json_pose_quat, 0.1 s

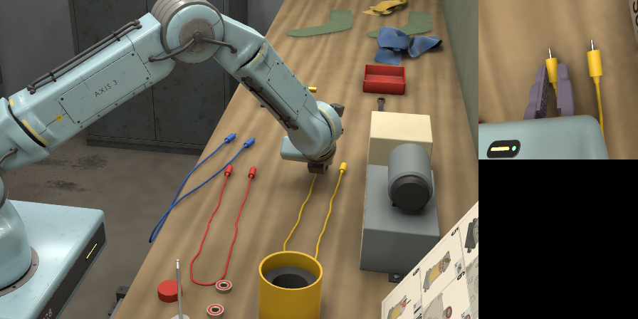R 568 465 875, 6 67 -74, 100 -9 0, 12. Base. Camera 646 -799 1551, -18 87 -47, 98 20 0
{"arm": {"position": [0.568, 0.465, 0.875], "rotation": [0.245, -0.687, -0.629, -0.268], "gripper": 0.012}, "base": [0.000, 0.000, 0.000]}

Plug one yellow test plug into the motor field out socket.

{"arm": {"position": [0.567, 0.465, 0.885], "rotation": [0.242, -0.693, -0.623, -0.270], "gripper": 0.000}}
